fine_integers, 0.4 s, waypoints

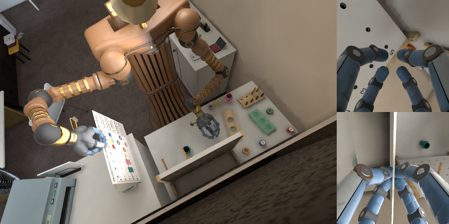R 440 -496 1351, 1 22 -98, 75 65 15, 3, tips 0 -11 178, 12 0 178, 0 12 179, -11 0 178. L 606 105 904, 83 12 -55, -54 -7 -84, 29, tips 0 24 179, 24 0 179, 0 -24 179, -24 0 179. Base. Camera 854 -187 2141, -43 7 -90, 48 86 -17
43992,-49601,135070,-12480,-27793,-3087,264,0,-1063,17826,1214,29,17831,46,1160,17855,-1098,-39,17799,60601,10458,90372,-17080,14909,-7940,2855,0,2405,17883,2406,-44,17883,-13,-2410,17887,-2360,-26,17861,0,0,0

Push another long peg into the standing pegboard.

43968,-49594,135171,-12483,-27797,-3065,0,100,713,16658,-682,-1091,16623,-953,-540,16757,1010,543,16321,59862,25271,87929,-19815,15170,-6325,2880,0,2411,17883,2481,-44,17883,-13,-2462,17862,-2424,-25,17874,1,-2,3
